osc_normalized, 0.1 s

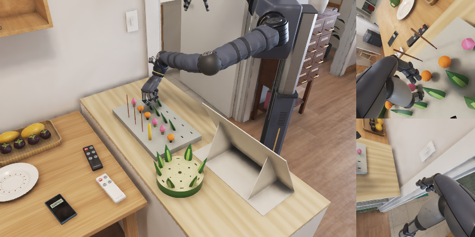R 402 -181 455, 0 0 -100, 100 0 0, 96, tips 15 -12 123, 21 106 124, 4 106 125, -13 107 122, -28 104 102. L 601 248 126, -19 7 -98, -77 -63 11, 20, tips 15 -29 124, 24 -64 125, 7 -64 125, -10 -40 66, -21 -39 59. Base. Camera 412 1485 959, 4 -80 -60, -100 -6 2

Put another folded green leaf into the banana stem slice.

[0.000, 0.000, 0.000, 0.000, 0.000, 0.000, -1.00, 0.000, 0.000, 0.000, 0.000, 0.000, 0.000, 0.000, 0.000, 0.000, 0.000, 0.000, 0.000, 0.000, 0.000, 0.000, -0.009, -0.005, -0.029, 0.000, 0.000, 0.000, 0.68, 0.004, -0.032, -0.006, -0.003, 0.014, -0.003, 0.000, 0.011, -0.003, 0.000, 0.000, 0.000, 0.000, 0.000, 0.000, 0.000, 0.000, 0.000]
